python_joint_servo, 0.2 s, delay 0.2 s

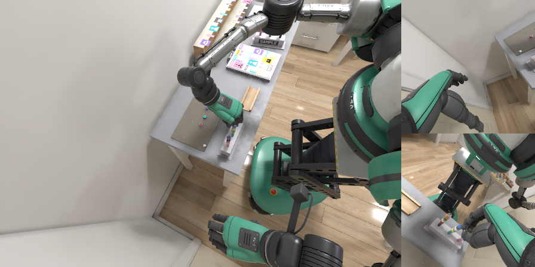R joints 95 8 -89 66 124 -105 -111, 424 32 990, 1 1 -100, -99 11 0, 2, tips 15 37 124, 24 54 125, 6 56 125, -10 43 56, -22 42 50. L joints -4 42 35 143 54 -102 16, 356 347 1017, 0 0 -100, -100 0 0, 96, tips 15 12 123, 21 -106 124, 4 -106 125, -13 -107 122, -28 -104 102. Torso joints 268. Base. Camera 405 320 1537, 17 -36 -92, -97 -22 -10
right.servo_j([1.662, 0.134, -1.562, 1.157, 2.157, -1.824, -1.934])
right.gripper.move(0.002)
right.move_thumb(0.015, 0.037, 0.124)
right.move_index(0.024, 0.054, 0.125)
right.move_middle(0.006, 0.056, 0.125)
right.move_ring(-0.010, 0.043, 0.056)
right.move_little(-0.022, 0.042, 0.050)
left.servo_j([-0.070, 0.727, 0.617, 2.493, 0.945, -1.781, 0.278])
left.gripper.move(0.096)
left.move_thumb(0.015, 0.012, 0.123)
left.move_index(0.021, -0.106, 0.124)
left.move_middle(0.004, -0.106, 0.125)
left.move_ring(-0.013, -0.107, 0.122)
left.move_little(-0.028, -0.104, 0.102)
torso.move(0.268)
base.move(0.000, 0.000, 0.000)

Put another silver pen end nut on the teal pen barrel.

right.servo_j([1.638, 0.137, -1.567, 1.232, 2.129, -1.837, -1.974])
right.gripper.move(0.000)
right.move_thumb(0.016, 0.047, 0.121)
right.move_index(0.023, 0.050, 0.124)
right.move_middle(0.006, 0.050, 0.122)
right.move_ring(-0.011, 0.042, 0.056)
right.move_little(-0.021, 0.041, 0.051)
